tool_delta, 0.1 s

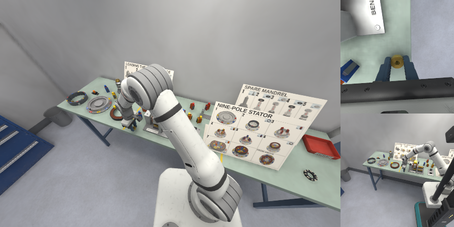R -251 657 435, 0 100 -1, -35 -1 -94, 25. Base. Head 4 49. Camera 684, 0 76 65, 100 0 0

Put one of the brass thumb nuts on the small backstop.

R508497469500500489475 B500500500 E499500
